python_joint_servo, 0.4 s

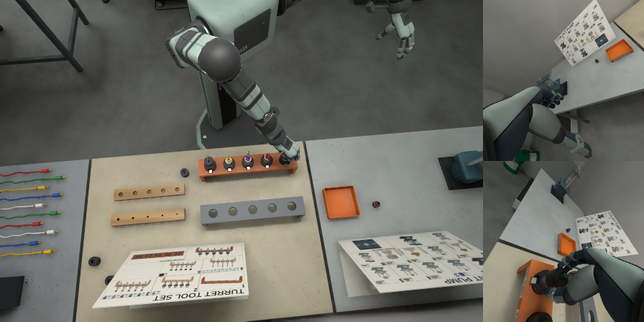R joints 133 6 18 122 5 22 -22, 471 -94 148, 0 -1 -100, 90 43 -1, 38, tips 13 14 105, 20 64 105, 5 64 106, -8 34 55. L joints 156 -14 -59 124 -56 -11 -15, 429 346 354, 0 0 -100, -100 0 0, 81, tips 13 10 103, 18 -89 104, 3 -89 105, -11 -90 102. Torso joints 760. Base. Camera 664 -446 1087, -27 20 -94, 60 80 0
right.servo_j([2.326, 0.112, 0.316, 2.135, 0.083, 0.381, -0.392])
right.gripper.move(0.038)
right.move_thumb(0.013, 0.014, 0.105)
right.move_index(0.020, 0.064, 0.105)
right.move_middle(0.005, 0.064, 0.106)
right.move_ring(-0.008, 0.034, 0.055)
left.servo_j([2.715, -0.250, -1.029, 2.161, -0.978, -0.190, -0.264])
left.gripper.move(0.081)
left.move_thumb(0.013, 0.010, 0.103)
left.move_index(0.018, -0.089, 0.104)
left.move_middle(0.003, -0.089, 0.105)
left.move_ring(-0.011, -0.090, 0.102)
torso.move(0.760)
base.move(0.000, 0.000, 0.000)

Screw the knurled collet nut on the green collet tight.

right.servo_j([2.238, 0.221, 0.162, 1.875, -0.367, -0.211, -1.262])
right.gripper.move(0.037)
right.move_thumb(0.013, 0.015, 0.105)
right.move_middle(0.005, 0.065, 0.106)
left.servo_j([2.715, -0.249, -1.030, 2.160, -0.978, -0.190, -0.264])
